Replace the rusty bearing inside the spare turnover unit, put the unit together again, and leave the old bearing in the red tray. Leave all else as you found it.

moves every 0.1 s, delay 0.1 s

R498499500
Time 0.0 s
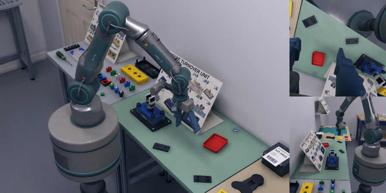C535 R533786605500600500427500568090e464658623

B498497500
B491489500
B483478500
B475468500
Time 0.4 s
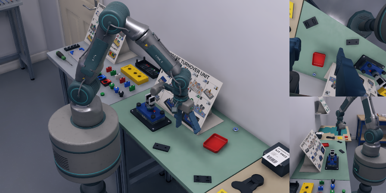C535 R534786599500600499427501568090e465658617

R500499497 B469460500
B464454500
B462451500
B462452500
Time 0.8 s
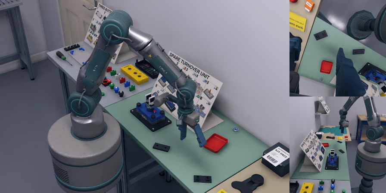C535 R538786575500600500427500568090e469658594

B464455500
B468460500
B475468500
B483478499
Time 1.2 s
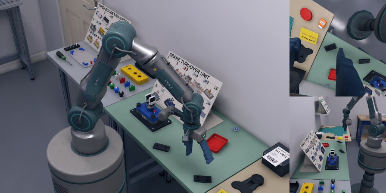C535 R541786553500600500427500568090e472658572

B491488499
hold
hold
hold
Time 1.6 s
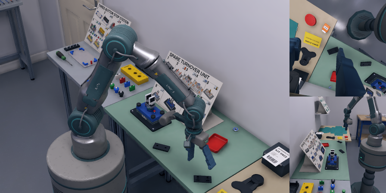C535 R542786550500600500427500568090e473658569

hold
hold
hold
hold
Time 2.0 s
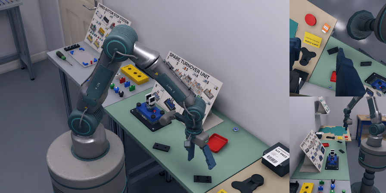C535 R542786550500600500427500568090e473658568

R492499520500501500500
R485500541500502500500
R480501554500502500500
R478501556500502500500
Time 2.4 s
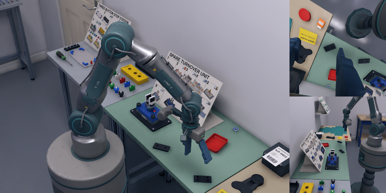C535 R537786564500600499428501570090e469656574

R478501557501503500500
R478501557501503500500
R479502557501502500500
R478502558501502500500
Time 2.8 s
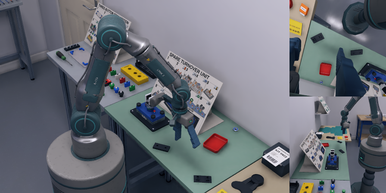C535 R529788589501600499431501573090e464654583

R478501558501502500500
R478501558502503500500
R479501558502503501500
R479501558502502501500
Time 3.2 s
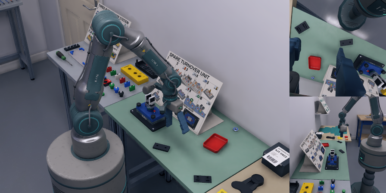C535 R521788614501600499435501576090e461654591

R479501559501502500500
R478501559501503500500
R478502558
R479502558502502501500
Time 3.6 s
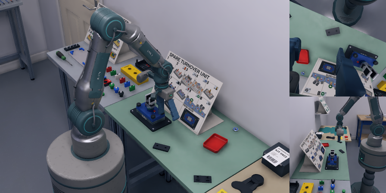C535 R512790639501600498437502578090e460655601

R480501558502503500500
R479501558502503500500
R478502558501502501500
R479502557501502501500
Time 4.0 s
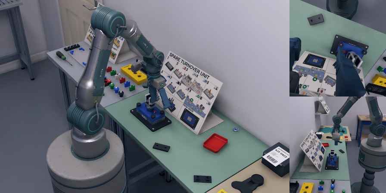C535 R503790664501600499440501580090e460659613

R481502553502502500500
R484501545502502500500
R490500527
hold
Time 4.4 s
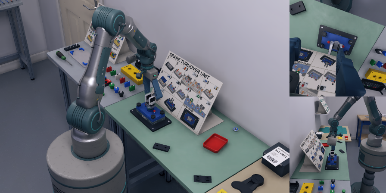C535 R497791682501600499443501582090e459663623

hold
hold
hold
hold
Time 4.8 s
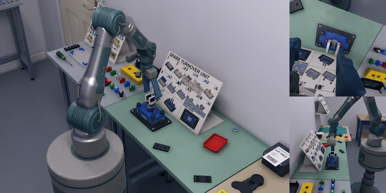C535 R497791682500600500443500582090e459663623

R500498499
R500498498
hold
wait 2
R497502505500501500476
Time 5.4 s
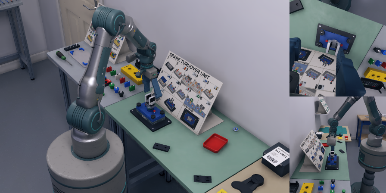C535 R497791682500600500443500582090e459662623

R495505510
R496507508
R499509503
R500520499
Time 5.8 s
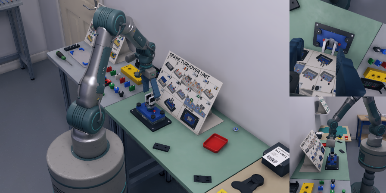C535 R496794685500600500443500582066e460665627

R500532498
R500538499
R500535499
R500524497
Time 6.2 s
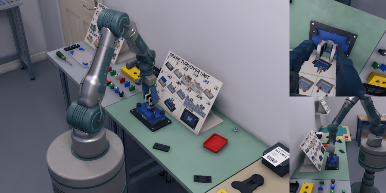C535 R496808686500600500443500582066e465671634

R500512496
hold
hold
hold
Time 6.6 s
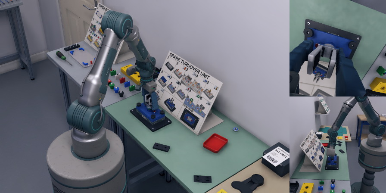C535 R496813685500600500443500582066e466673636

R500499499500500500460
R500499499500500500460
R500499499500500500460
R500499499500500500460
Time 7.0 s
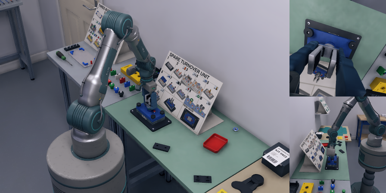C535 R496813685500600500443500582053e466673636

R500499499500500500490
R500499499500500500490
R500497499500500500490
R500494499
R500489499
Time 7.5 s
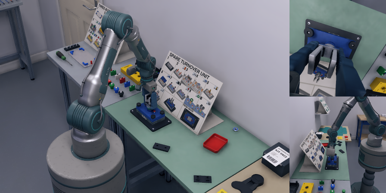C535 R496813685500600500443500582053e466672636

R499485499
R494481501
R483479503
R469488506
